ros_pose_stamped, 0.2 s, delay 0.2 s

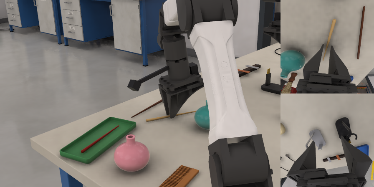R 398 -296 916, -4 -2 -100, -2 100 -2, 75. L 463 146 813, -3 -15 -99, 98 -19 0, 21. Camera -254 651 1206, 81 -47 -36, -52 -85 -5
right_pose: {position: {x: 0.3979, y: -0.2955, z: 0.9158}, orientation: {x: 0.010, y: -1.000, z: 0.012, w: 0.020}}
right_gripper: {position: 0.0750}
left_pose: {position: {x: 0.4627, y: 0.1460, z: 0.8133}, orientation: {x: 0.769, y: 0.634, z: -0.061, w: 0.047}}
left_gripper: {position: 0.0213}

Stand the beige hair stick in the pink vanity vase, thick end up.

right_pose: {position: {x: 0.3979, y: -0.2954, z: 0.9158}, orientation: {x: 0.010, y: -1.000, z: 0.012, w: 0.020}}
left_pose: {position: {x: 0.4642, y: 0.1456, z: 0.8128}, orientation: {x: 0.769, y: 0.634, z: -0.059, w: 0.051}}
left_gripper: {position: 0.0000}
